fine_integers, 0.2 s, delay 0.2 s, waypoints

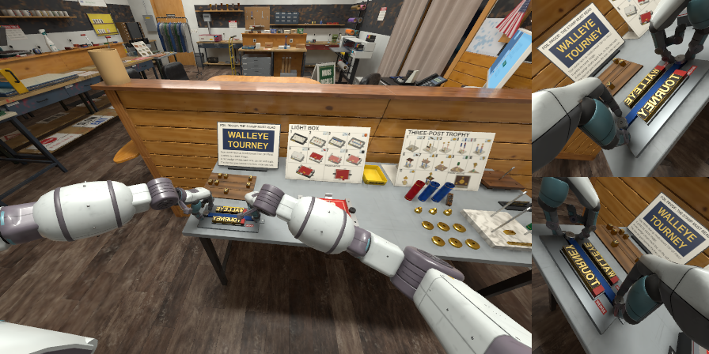R 593 119 36, 0 0 -100, 88 47 0, 7, tips 20 37 153, 24 75 154, 9 54 86. L 586 341 36, 0 0 -100, -95 32 0, 21, tips 22 -29 153, 22 -87 155, 9 -54 89. Base. Head 7 42. Camera 133 10 689, 74 9 -67, 12 -99 0
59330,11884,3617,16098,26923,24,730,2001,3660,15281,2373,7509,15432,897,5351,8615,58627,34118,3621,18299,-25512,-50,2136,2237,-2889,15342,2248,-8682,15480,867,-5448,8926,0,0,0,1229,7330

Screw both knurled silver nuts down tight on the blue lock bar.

59333,11889,3712,16913,26419,22,0,2585,7260,13893,3063,4200,13962,890,5369,8347,58627,34118,3821,18300,-25511,-50,2043,2229,-2909,15355,2247,-8640,15479,863,-5471,9146,-21,0,8,1225,7330
